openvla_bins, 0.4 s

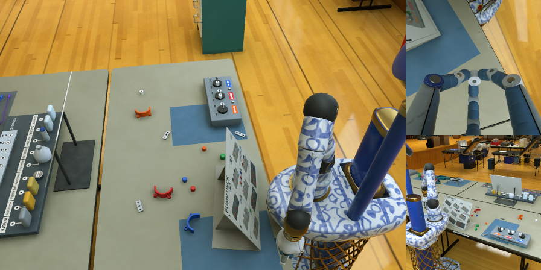R 287 418 1270, 1 69 73, 56 60 -58, 16, tips 0 -14 146, 13 9 146, -15 8 146. Base. Camera 2166, -1 -69 -73

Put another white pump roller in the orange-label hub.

128 128 128 128 128 128 1 128 128 128 128 128 128 128 128 128 118 66 128
